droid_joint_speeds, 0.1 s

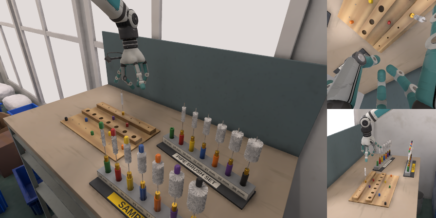R joints -26 48 75 -12 61 29, 648 237 216, 1 -20 -98, 100 7 0, 20, tips 0 -18 147, 113 -36 129, 10 15 146, -10 15 147, -109 -36 133. Torso joints 841. Base. Camera 288 -454 517, 52 71 -47, 81 -58 2

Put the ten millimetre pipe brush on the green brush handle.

[-0.33, 0.26, -0.32, 0.05, 0.11, 0.29, 0.87, 0.000, 0.000, 0.000, 0.000, 0.000, 0.000, 0.000, 0.000, 0.000, 0.000, 0.000, 0.000, 0.000, 0.000, 0.000, 0.000, 0.000, 0.000, 0.00]
